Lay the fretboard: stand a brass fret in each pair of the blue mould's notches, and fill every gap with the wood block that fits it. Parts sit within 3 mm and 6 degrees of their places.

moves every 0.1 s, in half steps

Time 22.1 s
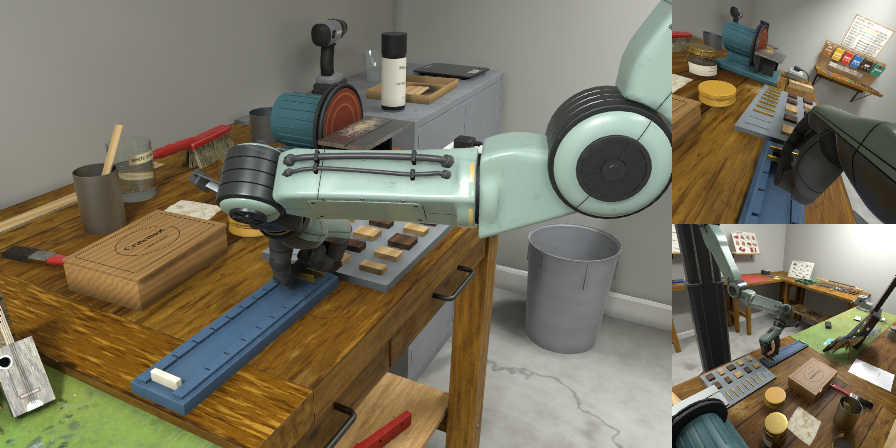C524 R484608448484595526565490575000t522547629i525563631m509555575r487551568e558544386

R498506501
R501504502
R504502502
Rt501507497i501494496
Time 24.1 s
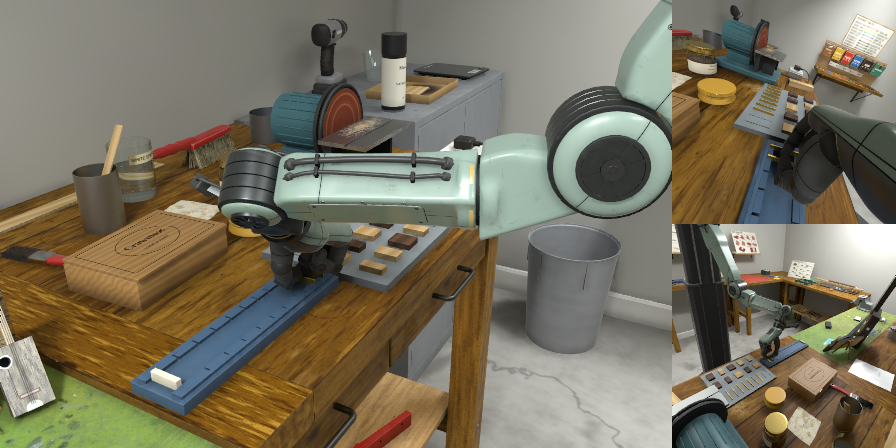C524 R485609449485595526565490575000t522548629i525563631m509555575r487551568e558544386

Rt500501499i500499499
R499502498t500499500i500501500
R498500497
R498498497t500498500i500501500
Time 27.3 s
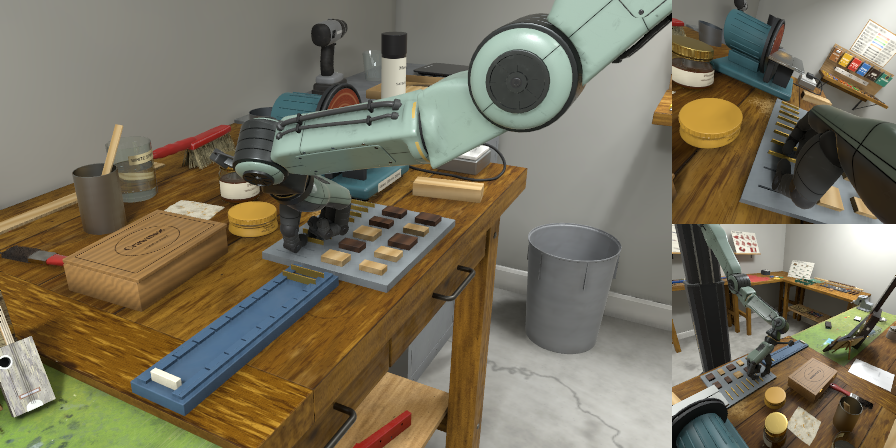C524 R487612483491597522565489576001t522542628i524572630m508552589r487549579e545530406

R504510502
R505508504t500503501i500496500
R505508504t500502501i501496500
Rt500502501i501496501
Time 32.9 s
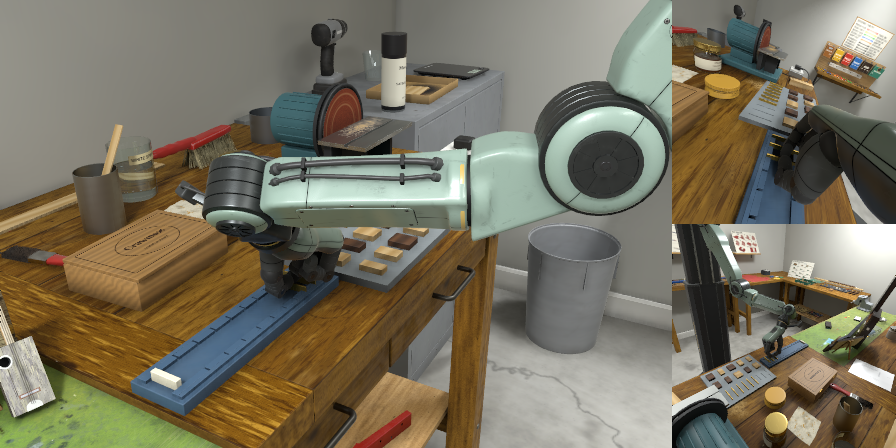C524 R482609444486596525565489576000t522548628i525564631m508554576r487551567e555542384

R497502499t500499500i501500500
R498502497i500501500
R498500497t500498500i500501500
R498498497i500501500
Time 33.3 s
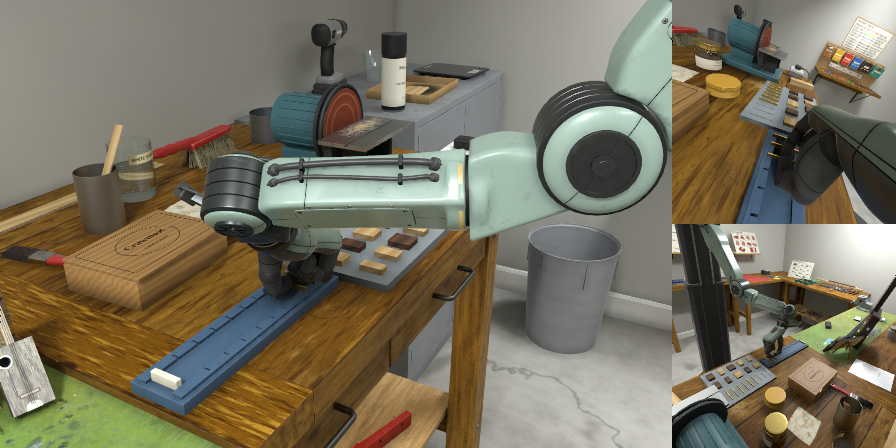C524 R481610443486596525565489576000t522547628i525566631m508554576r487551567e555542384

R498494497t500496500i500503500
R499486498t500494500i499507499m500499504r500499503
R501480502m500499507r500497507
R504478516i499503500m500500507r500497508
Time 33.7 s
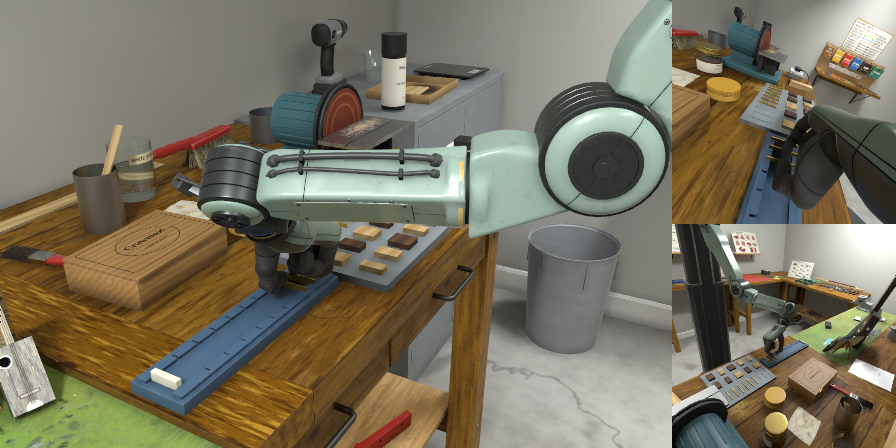C524 R481606443486596525564489576003t522541628i524573631m508552581r487549573e555542384

R508478534m500500507r500499507
R512486562499500498500m500500507r500500505
R517496587498500497500t500500501
R521500601497500495500r500500502
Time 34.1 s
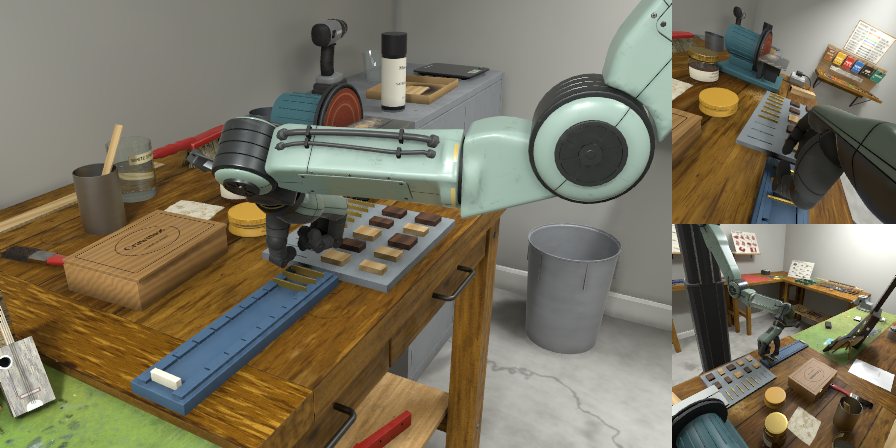C524 R484604459488596524564489576003t522540629i524573631m508552589r487548579e555542389

R522500607497502495500m500500501
R521498610498502497500
R523500604499500498500
R519506586499500498500
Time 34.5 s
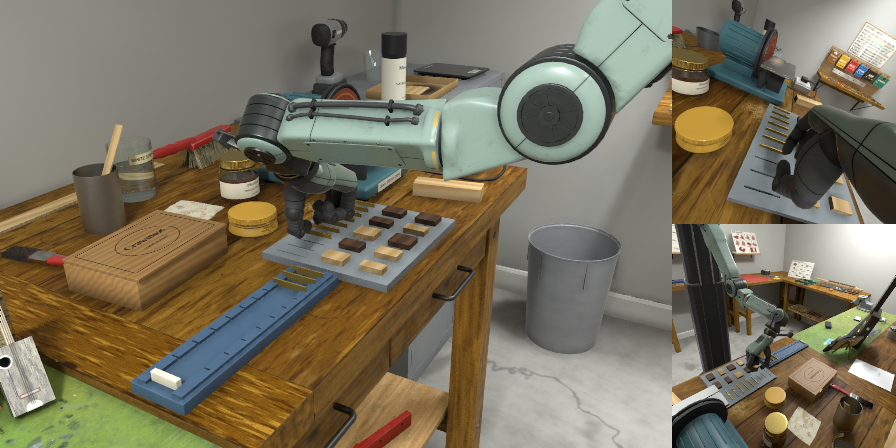C524 R489604479491597522565489576003t522541629i524573631m508552589r487548579e552537401

R512512562
R506516531
R502520508
R500516500
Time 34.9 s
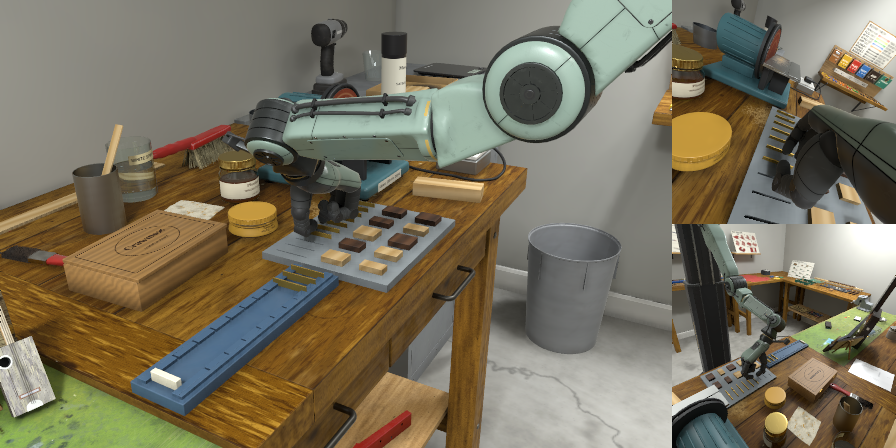C524 R491608488491597521565489576003t522541629i524573631m508552589r487548580e550533407

R500508500
R500504500
hold
hold
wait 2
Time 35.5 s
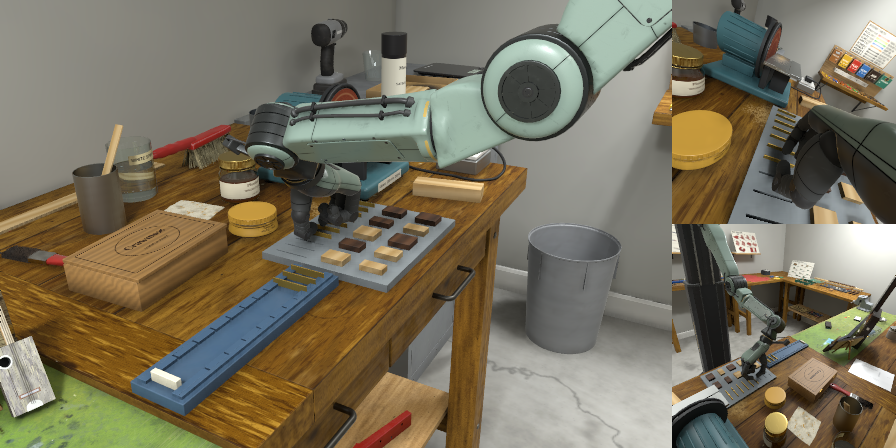C524 R491609488491597522565489576003t522541629i524573631m508552589r487548580e549533407

R498508501
R497516502
R498518501
R498516501
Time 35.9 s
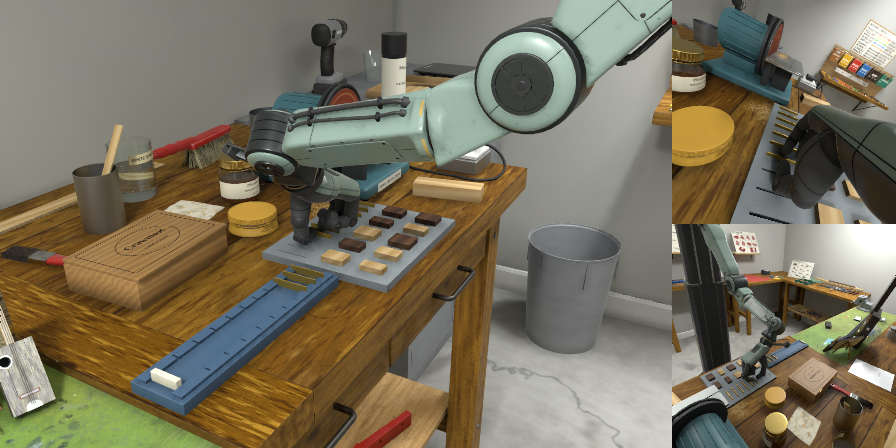C524 R490612488491597522565489575003t522541629i524573631m508552589r487548580e548531408

R500510500
Rt501501501i500498500
R504510502t500504501i500495500
hold
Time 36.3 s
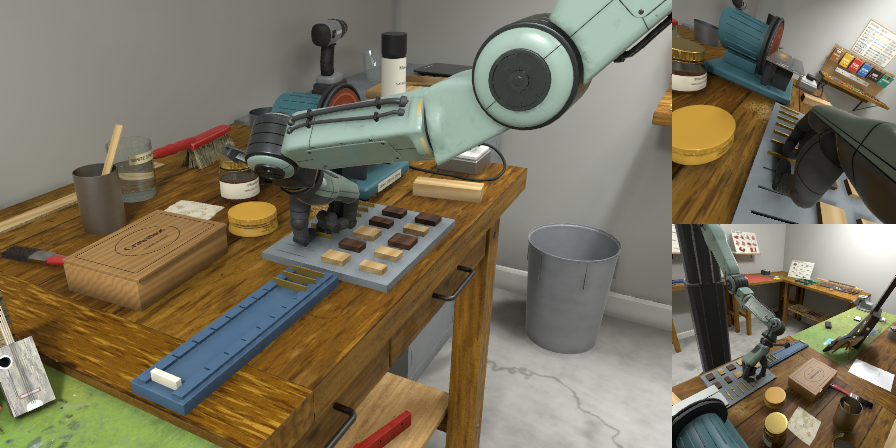C524 R490612488491597522565489576000t522543628i524570631m508552589r487548580e547530408

R505508504i500495500
Rt500503500i501495500
R504508502t500503500
Rt500504500i500497500
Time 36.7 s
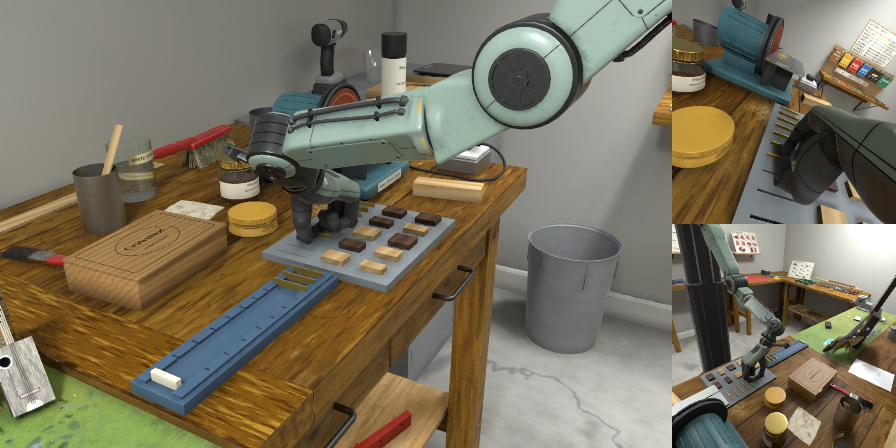C524 R490612489491597522565489575000t522547629i525565631m508552589r487548580e547530409

Rt500500499i500499499
Rt501502498i501497498m500500498r500500498
Rt501503498i501496498m500500497r500500497
R502506499m500500497r500500497
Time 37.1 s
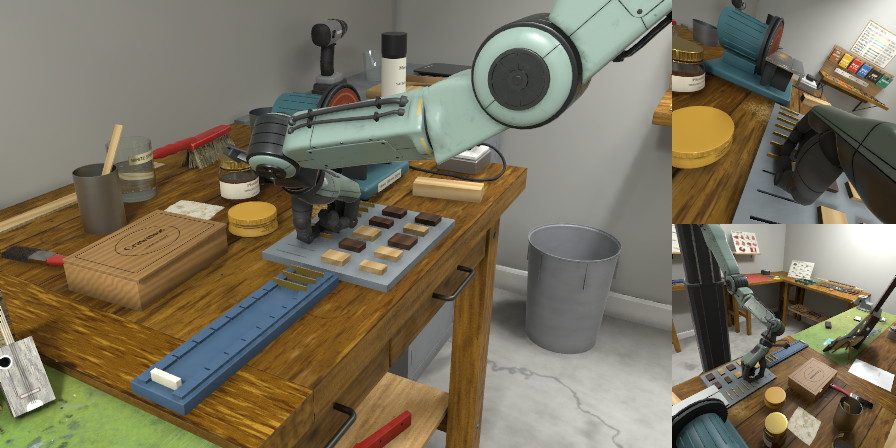C524 R491612489491597522565489575000t522547628i526564630m508552587r487548578e547530409

R502500499m500500497r500501497
R502494499t500504498m500500497
R502486499t501505498i501496498m500500497r500501497
R502476496i501495497m500500497r500501497
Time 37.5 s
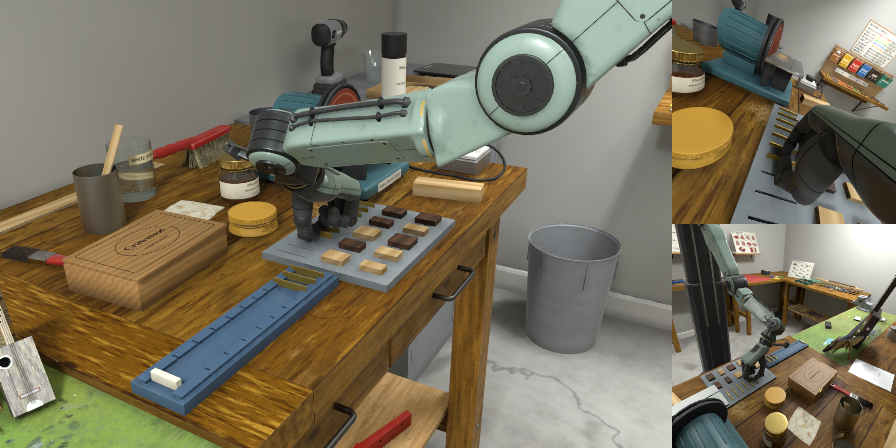C524 R491611489491597522565489576000t522547628i525564630m508553584r487549575e549532408

R501466490t501504498i500496498m500500496r500500497
R497464479r500501497
R488474451t501505497i501495497m500500496r500501497
R480488421t501506497i501493496r500501497
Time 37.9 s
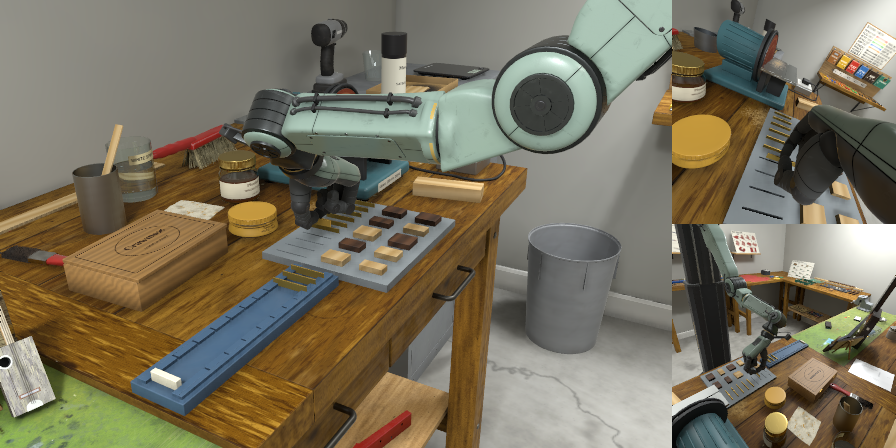C524 R490603483491597522565489576000t522548628i525564631m508553579r487551570e552536403

R477498407t501507496m500501497
R476502406t502509496i502491495r500501498
R477502407t502509495
R477502407t502510495i502490494
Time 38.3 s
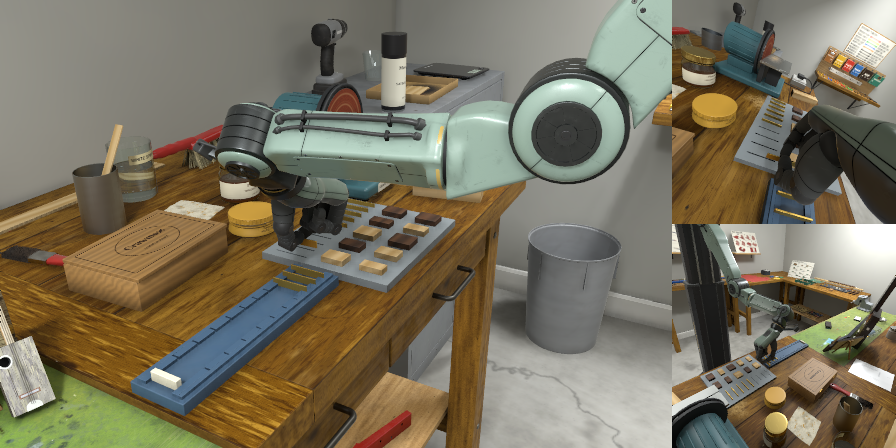C524 R485603465491597522565489576000t522548628i525564631m508554576r487552568e553539393

R477502407i501489494
R477502407
R479506420
R485510437
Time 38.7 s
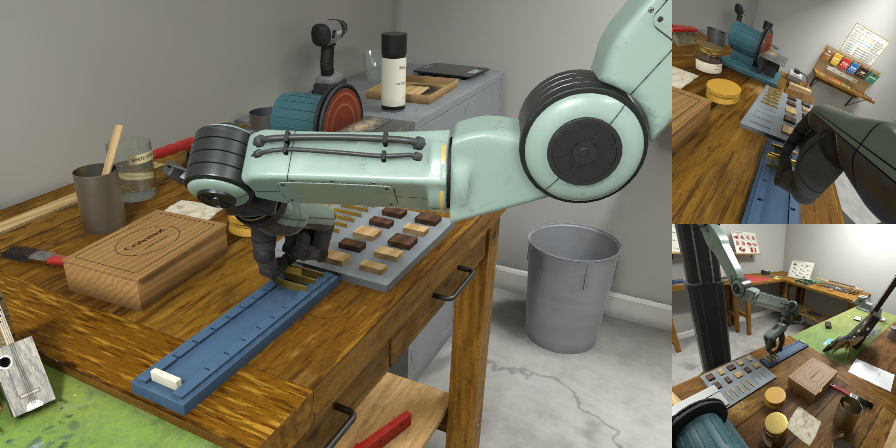C524 R480604443491597522565489575000t522548629i525563631m508554576r487552567e551540385

R491516464
R498520488t502508496i502493495m500501499
R499516498500498500500t501507497i501494496
R500508500t501505498i501495497
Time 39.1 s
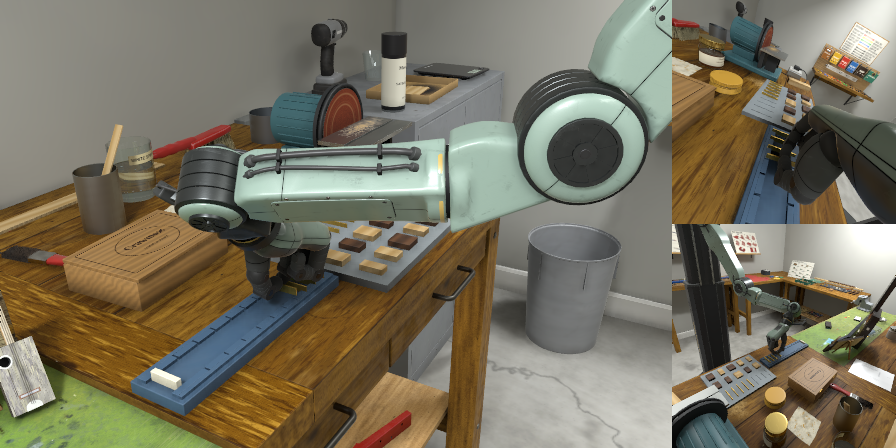C524 R479607438491597522564488576000t522548629i526563631m508554575r487552567e550539383

hold
R500500500
hold
hold
hold
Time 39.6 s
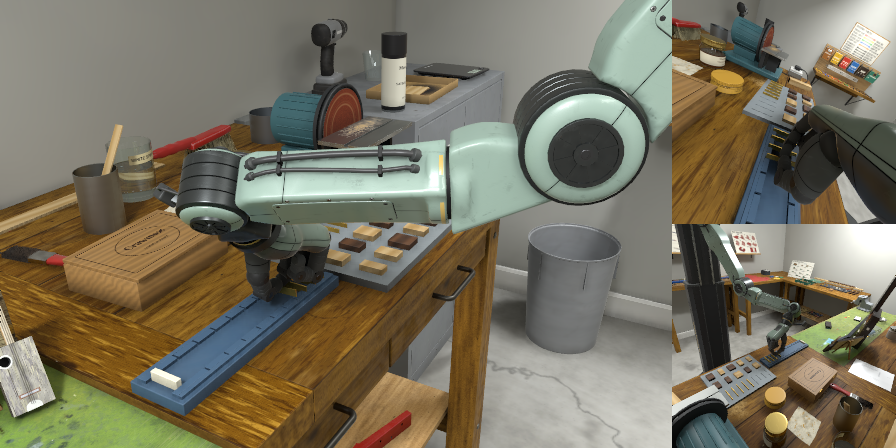C524 R479608438491597522564488576000t522548629i526563631m508555575r487552567e550539383

R498504501499502503500
R497506499500502504500
hold
R500504500
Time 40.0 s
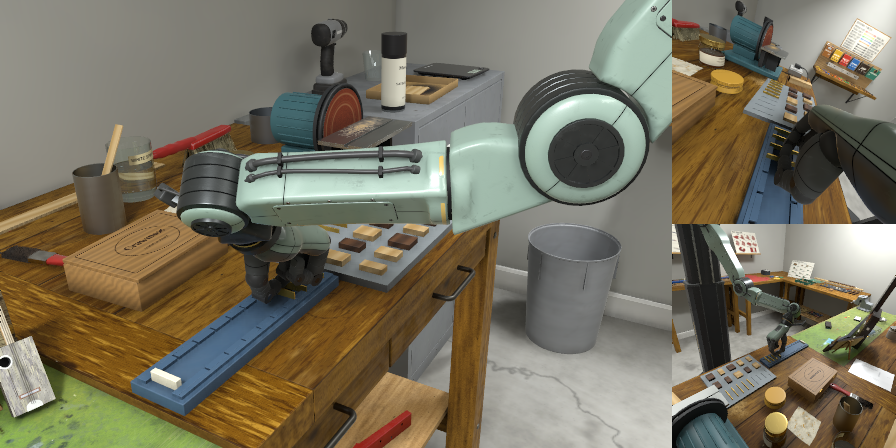C524 R478608438489597522565490575000t522548629i526563631m508555575r487552567e550539383

R501504502
R502504503t501505497i500494496
R503504505t501506497
R505504504t501508496i501492495
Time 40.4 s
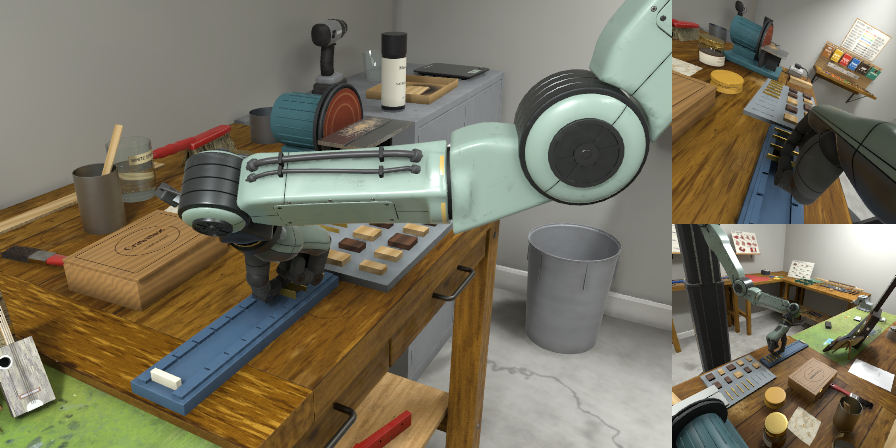C524 R478608439489597522565490575000t522547628i525563631m508555575r487552567e550540384

R505504501t502509496
R505502497t502508496
R504500495t502507497i502494496
Rt501505497i501495496
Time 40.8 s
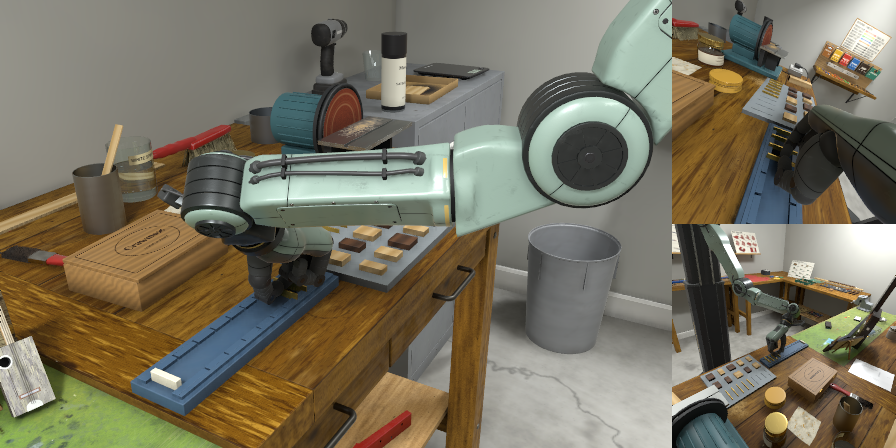C524 R479609439489597522565490575000t522548629i526563631m508555575r487552567e551540383

R500500496t501507497i501494496
Rt501505498i501495497
R499502498t501506497i501494496
R500502500t501507497i501492496
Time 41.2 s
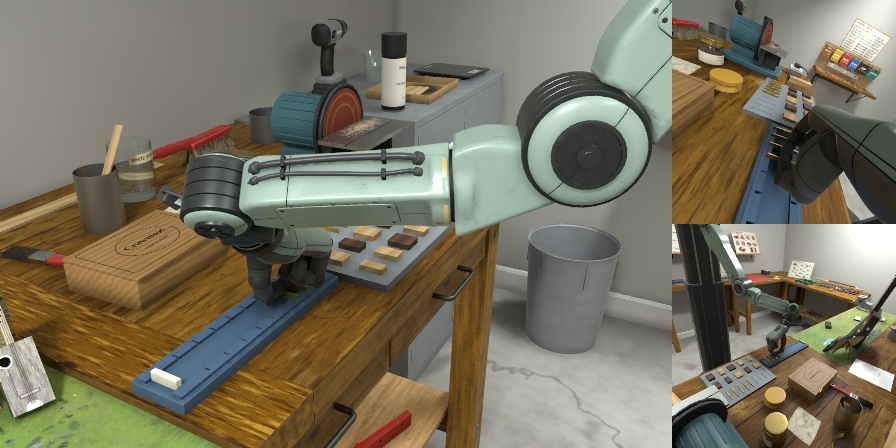C524 R479609438489597522565490575000t522548629i525564631m508555575r487552567e551540383

R499502503t501504498i501494497
Rt501505497i501493496
Ri501495497
hold
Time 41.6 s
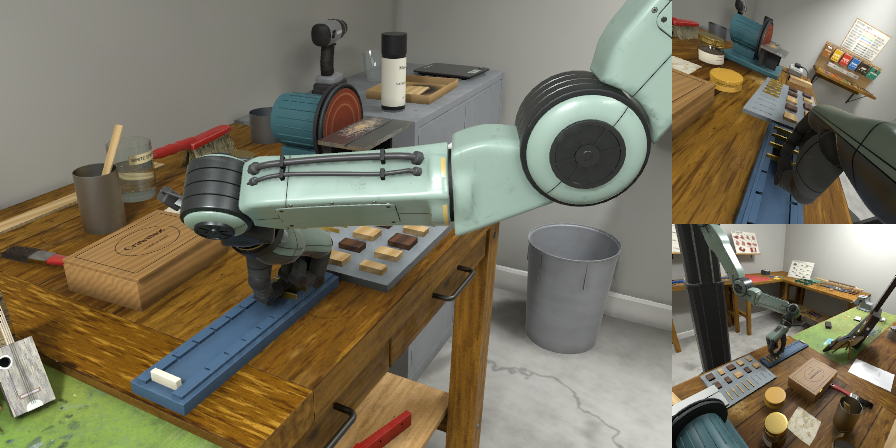C524 R479609439490597522565490575000t522548629i525564631m508555575r487552567e551540384

Rt501505498
hold
hold
R500502500
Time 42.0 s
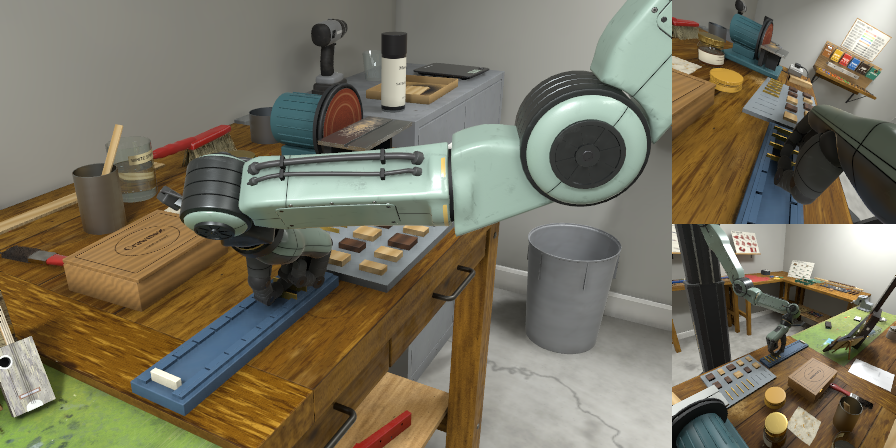C524 R479609439489597522565490575000t522548629i525564631m508555575r487552567e551540384

Rt501503498i501496497
R499502498t500501499i500499499
Rt500499500i500501500
R498500497
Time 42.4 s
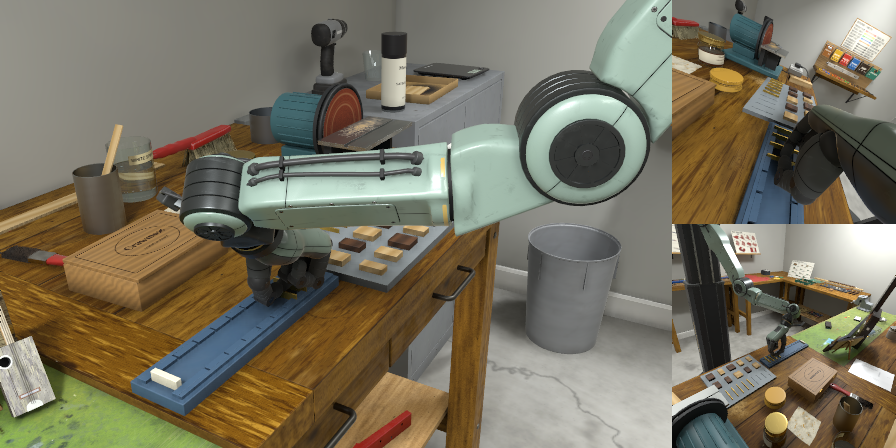C524 R479610438489597522565490575000t522548628i525564631m508555575r487552567e550540383

R498500497t500498500i500501500
R496498498t500498500i500501500
R498494497t500496500i499503500
R499486498t500494500i499507499m500499504r500498503
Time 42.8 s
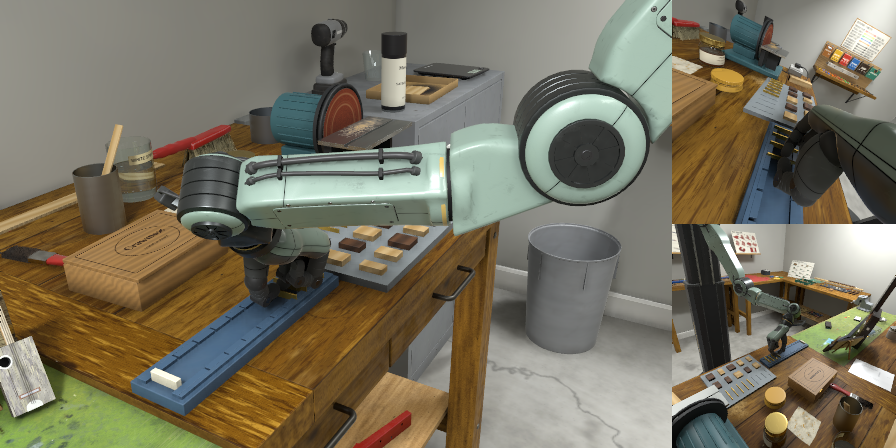C524 R478609438489597522565490575000t522544629i524568631m508554575r487552567e550540383

R501480502t500496500i499507499m500499507r500497507
R504478516i500504499m500500507r500497508
R510480533i500500501m500500507r500499507
R517488562i500499500m500500506r500500505
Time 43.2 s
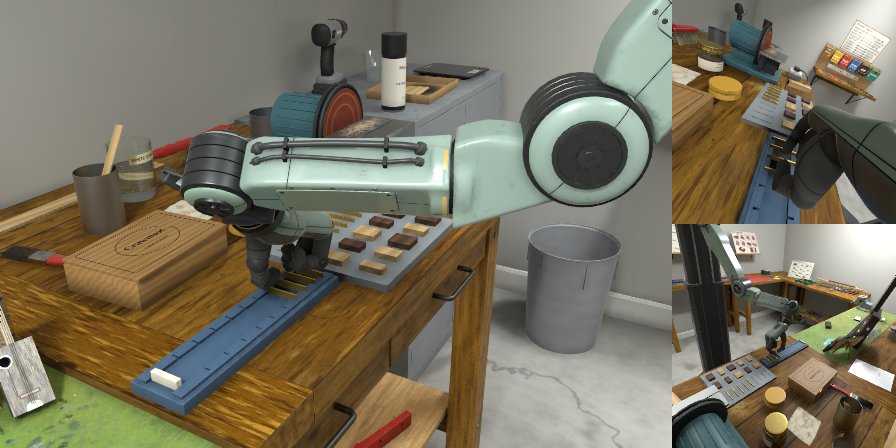C524 R480604443489597522565490575003t522541629i524573631m508553585r487548577e552540384

R524496586i500499500m500499505
R527498600m500499504r500500502
R529498603499500498500m500500502
R530500605m500500501
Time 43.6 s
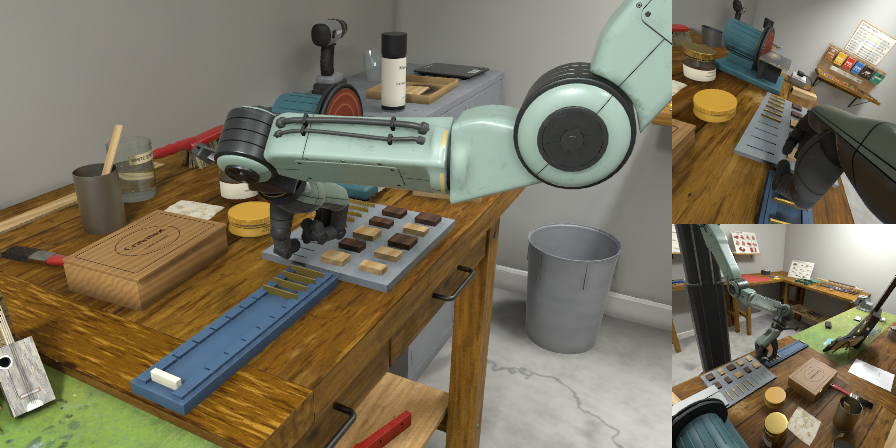C524 R486604465490597521565490576003t522541629i524572631m508553589r487549579e553540393

R529500603502500499500
R529498603502500499500
R528500601
R524506586
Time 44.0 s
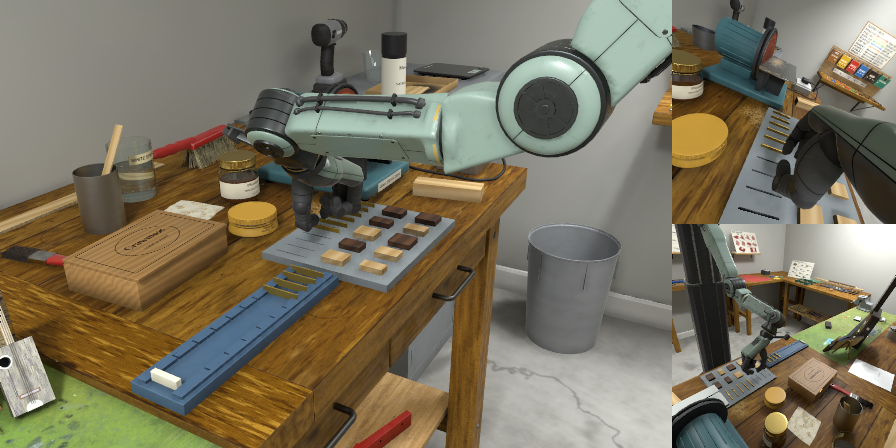C524 R492604487491597521565490576003t522541629i524572631m508553589r487549579e553536404

R519512561
R509518532502500499500
R502520508
R500514500
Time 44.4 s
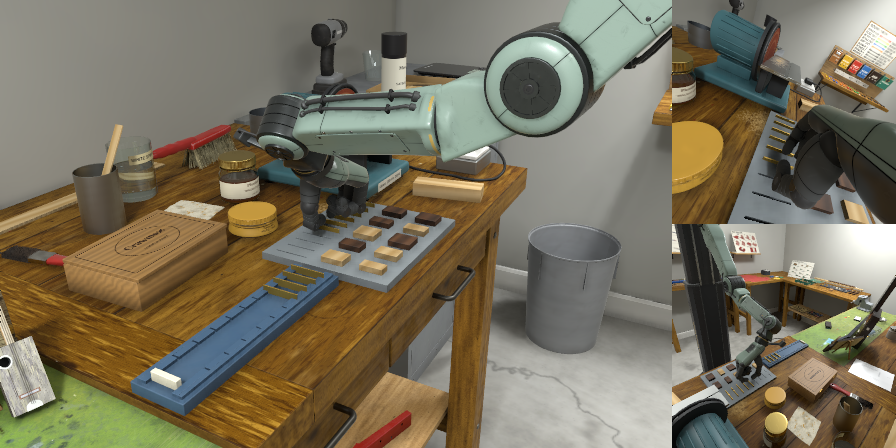C524 R494608494492597521565489576003t522541629i524572631m508553589r487549579e551532409

R499510498
hold
hold
hold
hold
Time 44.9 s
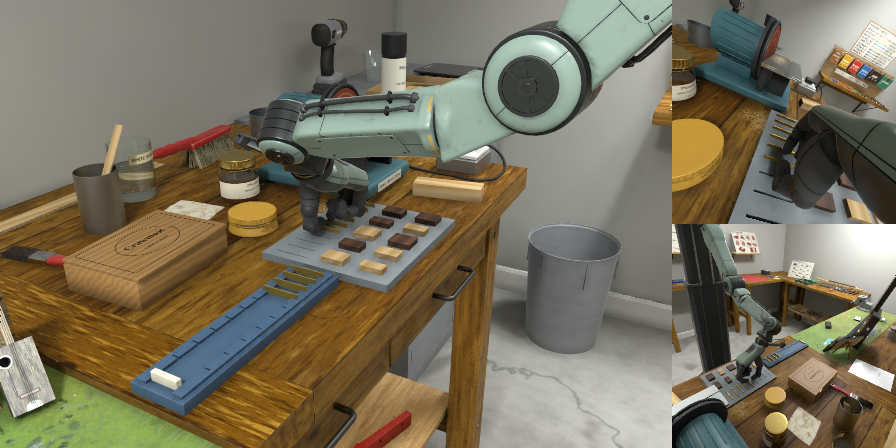C524 R494609494492597521565489575003t522541629i524572631m508553589r487549579e550532410

R498508501
R497516502
R498516504501500502500
R498514501
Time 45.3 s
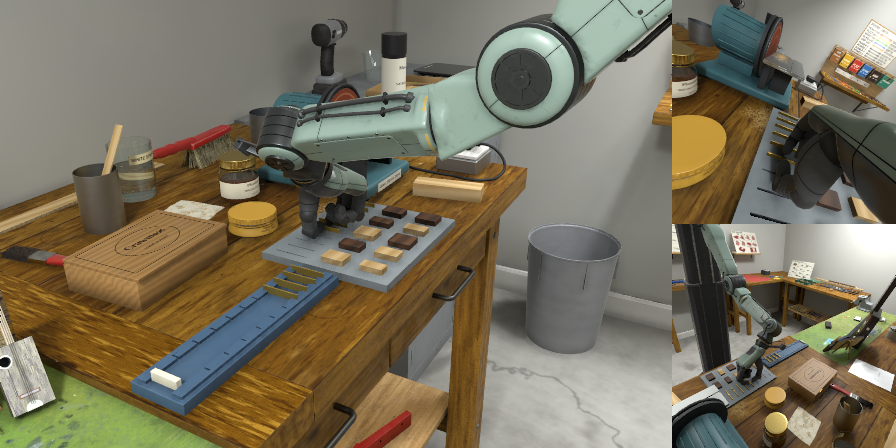C524 R493611494491597522565489575003t522541629i524572631m508553589r487549579e549530411

R502510499
R502510499t500501500i500499500
Rt500504501i500496501
R504508502
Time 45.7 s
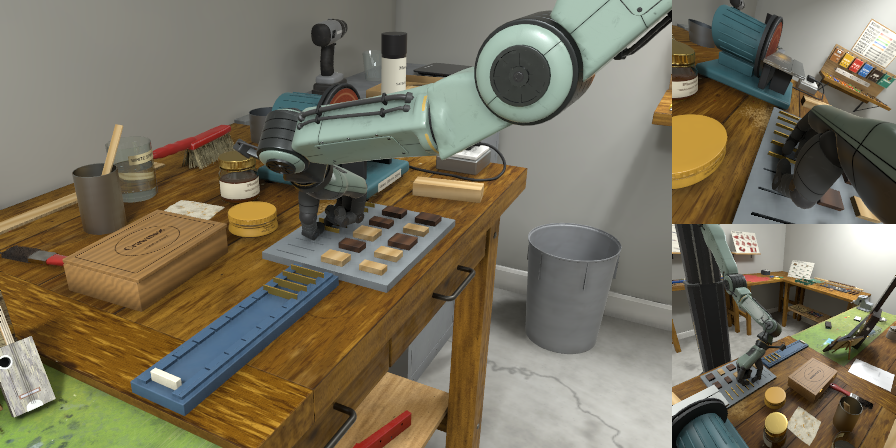C524 R493612494491597522565489575001t522542628i524571630m508553589r487549579e548530411

R505508504t500503501i500496501
Rt500503500i501495500
Rt500503500i501495500
Rt500503500
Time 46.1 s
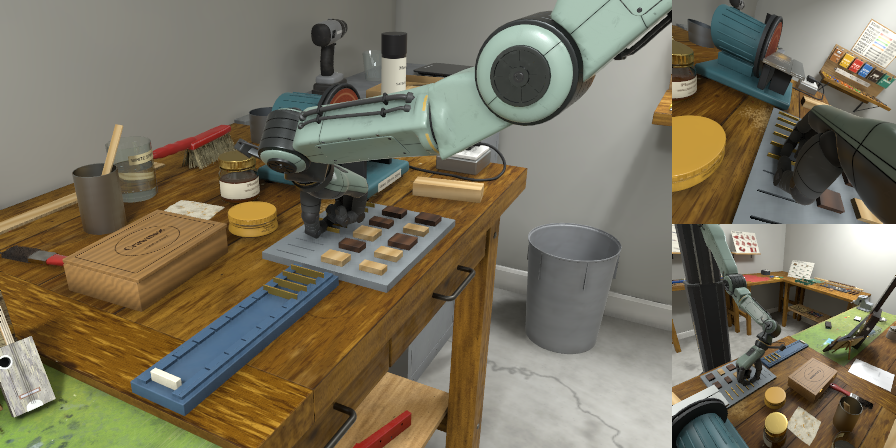C524 R494612495491597522565489575000t523547629i525564631m508553589r487549579e549530411

Rt500500499i500499499
Rt500502498i500498498m500500498r500500498
Rt500503498i500497498m500500496r500500497
R502506499r500500497
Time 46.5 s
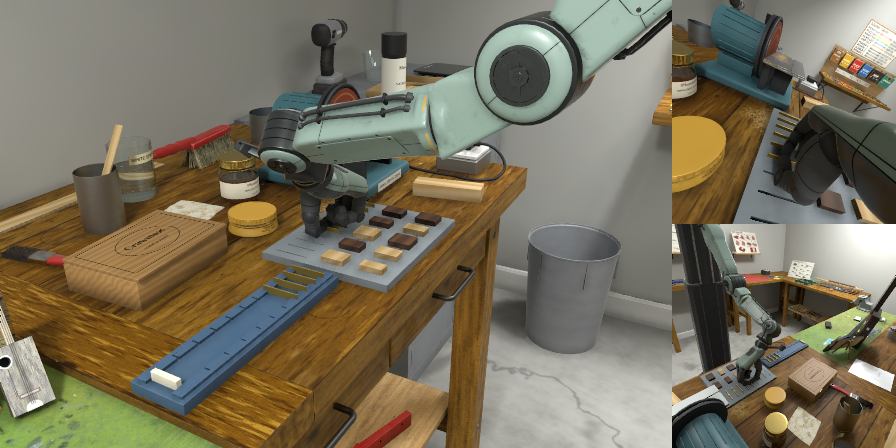C524 R494612495491597523565489575000t522547628i525564630m508553588r487549578e548530411

R502500499t501504498m500500497r500501497
R502494499t501505498i501496499m500500497r500501497
R503486498i501495498m500500497
R505476497t501506498m500500497r500500497
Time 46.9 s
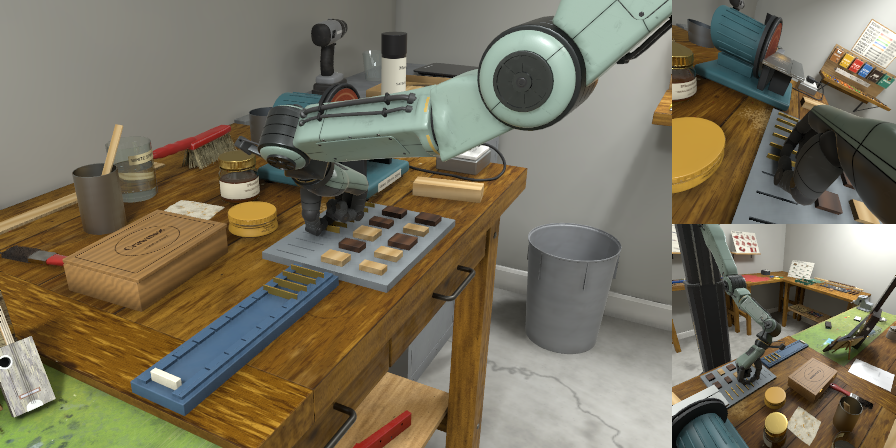C524 R494611495491597522565489575000t522547628i525564631m508553583r487550574e550531410

R502466492t501504498m500500496r500501497
R495462480r500501497
R483474450t501505497m500500496r500501497
R473488421t501506497i501494497r500501497
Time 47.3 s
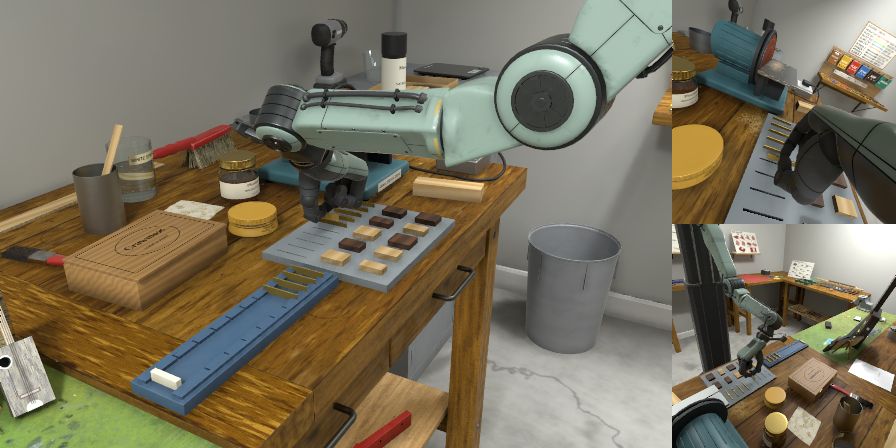C524 R493603489490597522565489575000t522547628i525564631m508553579r487551570e553536405

R471498406t501507496i501493496m500501497
R470500404t501508496i501492495
R470502404499498498500t502509495i502491494r500500499
R471502406t502510495i502490494
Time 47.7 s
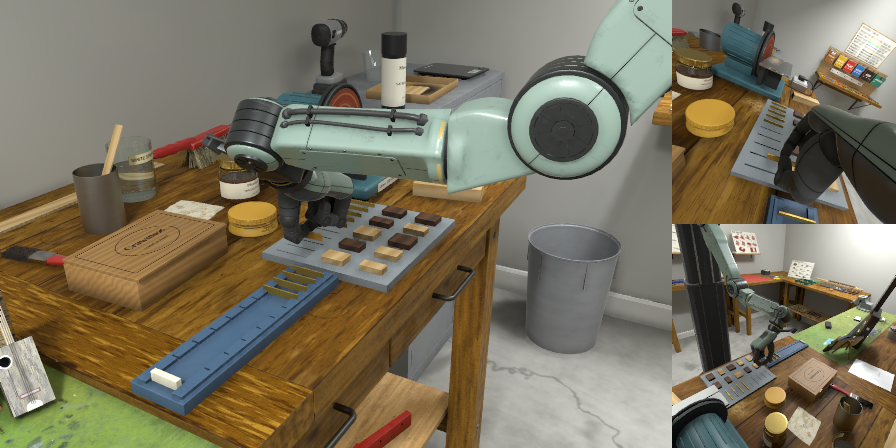C524 R486603468491597522564489576000t522547628i525564631m508554576r487551568e553539395

R470502407t502511495
R469500405
R470502404t502511494
R472502408
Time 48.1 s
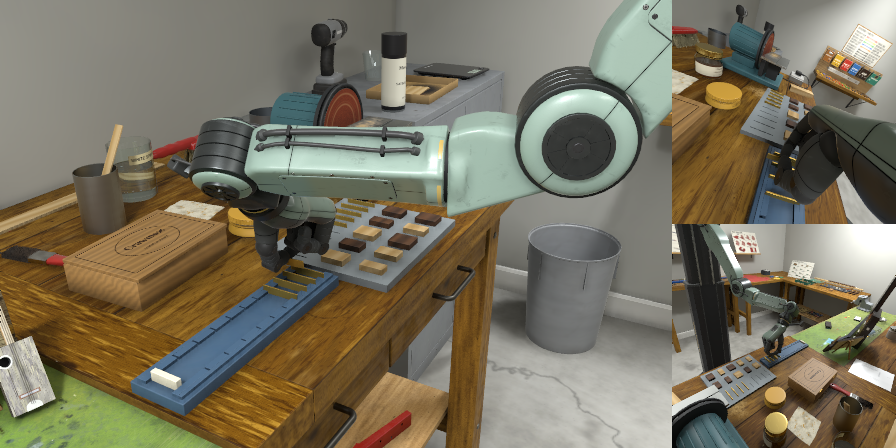C524 R480603447491597522564489576000t522548629i525564631m508554576r487551567e551540387

R475504420
R479508439
R487516466498500501500t502509495i502491494
R498520488t502508496i502492495
